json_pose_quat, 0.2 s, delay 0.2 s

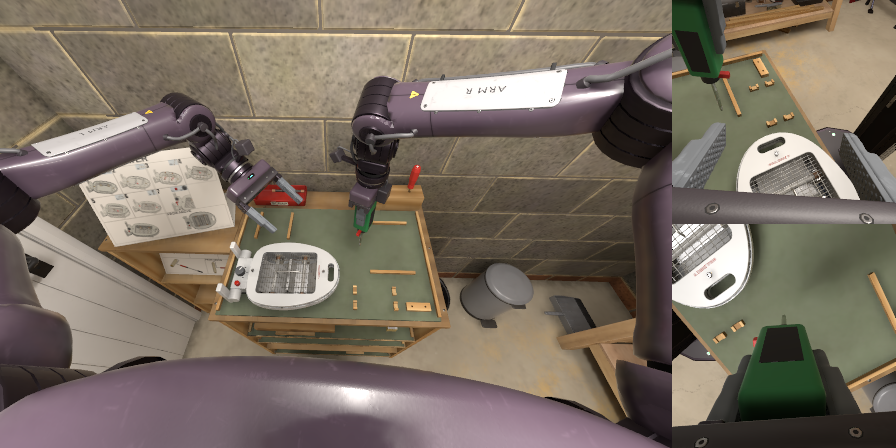R 502 -34 275, 0 0 -100, 91 -41 0, 42. L 463 157 309, -35 -74 -57, -91 42 0, 91. Base. Head 5 54. Camera 132 8 741, 58 5 -81, 9 -100 0
{"right": {"position": [0.502, -0.034, 0.275], "rotation": [0.001, -0.841, -0.542, 0.001], "gripper": 0.042}, "left": {"position": [0.463, 0.157, 0.309], "rotation": [0.389, 0.476, -0.749, 0.249], "gripper": 0.091}, "base": [0.000, 0.000, 0.000], "head": [0.086, 0.942]}

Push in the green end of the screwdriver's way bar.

{"right": {"position": [0.502, -0.034, 0.276], "gripper": 0.031}, "base": [0.000, 0.000, 0.243]}
